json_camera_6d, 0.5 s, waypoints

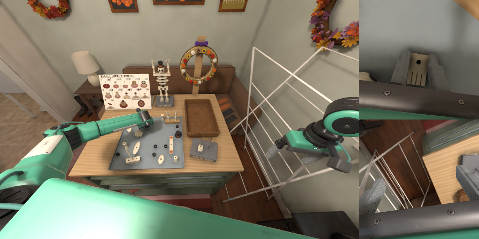R 380 135 422, 0 68 73, -98 -14 13, 110. L -264 50 939, -22 30 93, 88 -35 32, 27. Base. Head 11 47. Camera 747, 0 -68 -73
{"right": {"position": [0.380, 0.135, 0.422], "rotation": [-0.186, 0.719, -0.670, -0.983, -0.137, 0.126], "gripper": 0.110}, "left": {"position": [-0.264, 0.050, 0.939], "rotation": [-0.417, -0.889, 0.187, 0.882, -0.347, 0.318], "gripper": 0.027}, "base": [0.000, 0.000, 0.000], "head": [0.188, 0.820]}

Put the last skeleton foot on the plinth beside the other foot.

{"right": {"position": [0.380, 0.135, 0.422], "rotation": [-0.186, 0.719, -0.669, -0.983, -0.137, 0.126], "gripper": 0.110}, "left": {"position": [-0.260, 0.004, 0.887], "rotation": [-0.376, -0.905, 0.200, 0.906, -0.313, 0.286], "gripper": 0.015}, "base": [0.000, 0.000, 0.000], "head": [0.187, 0.820]}
